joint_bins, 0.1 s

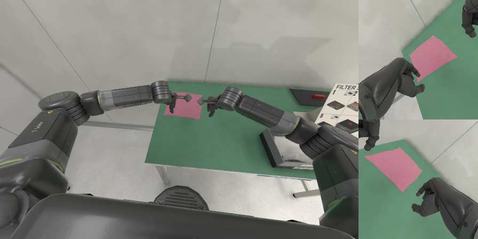R joints 65 37 -74 103 39 -73 58, 519 -110 136, 0 0 -100, 99 15 0, 13, tips 15 27 124, 15 67 125, 7 43 74, -10 40 66, -21 39 59. L joints 74 34 -86 103 42 -74 70, 517 92 145, 0 0 -100, -100 7 0, 13, tips 15 -27 124, 15 -67 125, 6 -44 74, -10 -40 66, -21 -39 59. Torso joints 368. Base. Head 6 52. Camera 70 11 633, 61 6 -79, 10 -99 0

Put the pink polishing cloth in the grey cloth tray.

128 128 128 128 128 128 128 35 128 128 128 128 128 128 128 128 128 128 128 128 128 128 128 128 128 128 128 128 128 128 34 128 128 128 128 128 128 128 128 128 128 128 128 128 128 128 128 128 132 128 128 128
